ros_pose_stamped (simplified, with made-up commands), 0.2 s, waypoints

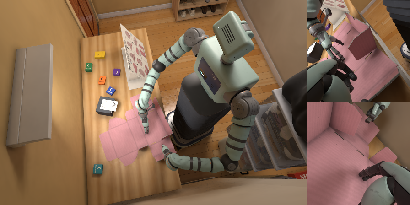R 465 -2 13, 1 2 -100, 33 94 2, 81, tips 14 -6 103, 18 89 104, 4 90 105. L 430 236 65, 6 13 -99, -6 99 12, 26, tips 13 -13 90, 13 -68 91, 5 -36 62. Base. Camera 539 344 1300, -14 -35 -93, -90 43 -2
right_pose: {position: {x: 0.4646, y: -0.0016, z: 0.0131}, orientation: {x: 0.169, y: 0.986, z: 0.009, w: 0.006}}
right_gripper: {position: 0.0806}
right_thumb: {thumb_x: 0.0136, thumb_y: -0.0062, thumb_z: 0.1026}
right_index: {index_x: 0.0178, index_y: 0.0892, index_z: 0.1042}
right_middle: {middle_x: 0.0037, middle_y: 0.0901, middle_z: 0.1048}
left_pose: {position: {x: 0.4300, y: 0.2358, z: 0.0646}, orientation: {x: -0.027, y: 0.997, z: 0.062, w: 0.034}}
left_gripper: {position: 0.0260}
left_thumb: {thumb_x: 0.0127, thumb_y: -0.0135, thumb_z: 0.0897}
left_index: {index_x: 0.0131, index_y: -0.0678, index_z: 0.0912}
left_middle: {middle_x: 0.0049, middle_y: -0.0365, middle_z: 0.0624}
base: {forward: 0.0000, left: 0.0000, turn_left: 0.000}

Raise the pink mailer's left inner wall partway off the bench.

right_pose: {position: {x: 0.4639, y: -0.0024, z: 0.0020}, orientation: {x: 0.168, y: 0.986, z: -0.001, w: 0.000}}
right_gripper: {position: 0.0796}
right_thumb: {thumb_x: 0.0154, thumb_y: -0.0054, thumb_z: 0.1023}
right_index: {index_x: 0.0178, index_y: 0.0890, index_z: 0.1043}
right_middle: {middle_x: 0.0027, middle_y: 0.0921, middle_z: 0.1068}
left_pose: {position: {x: 0.4323, y: 0.2687, z: 0.0454}, orientation: {x: -0.020, y: 0.993, z: -0.109, w: 0.035}}
left_gripper: {position: 0.0282}
left_thumb: {thumb_x: 0.0124, thumb_y: -0.0114, thumb_z: 0.0904}
left_index: {index_x: 0.0130, index_y: -0.0679, index_z: 0.0912}
left_middle: {middle_x: 0.0049, middle_y: -0.0364, middle_z: 0.0618}
base: {forward: -0.0001, left: 0.0001, turn_left: 0.000}
